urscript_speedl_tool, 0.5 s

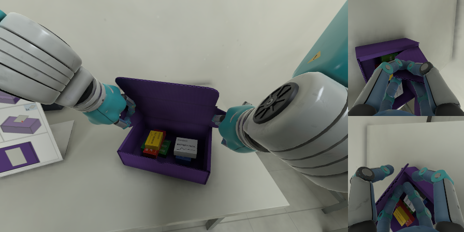R 132 236 217, 10 73 68, -49 63 -61, 22, tips 0 -35 123, 22 0 120, 0 1 117, -14 0 122. L -129 234 260, 11 84 53, -53 -40 75, 1, tips 0 6 123, 6 0 123, 0 -9 122, -9 0 123. Base. Head -3 42. Camera 382, 0 67 74, 100 0 0

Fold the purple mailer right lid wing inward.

speedl(in_tool([0.016, -0.010, -0.008, -0.17, 0.07, -0.63]), a=5) # right
rq_move(156) # right
set_thumb([0.000, 0.011, 0.000]) # right
set_index([0.002, 0.000, 0.002]) # right
set_middle([0.000, 0.019, 0.003]) # right
set_ring([-0.006, 0.000, 0.001]) # right
speedl(in_tool([0.000, 0.000, 0.000, 0.00, 0.00, 0.00]), a=5) # left
rq_move(255) # left
set_thumb([0.000, 0.000, 0.000]) # left
set_index([0.001, 0.002, 0.002]) # left
set_middle([0.000, -0.001, 0.003]) # left
set_ring([0.000, 0.002, 0.000]) # left
set_base([0.000, 0.000, 0.000])
set_head([0.00, 0.00])
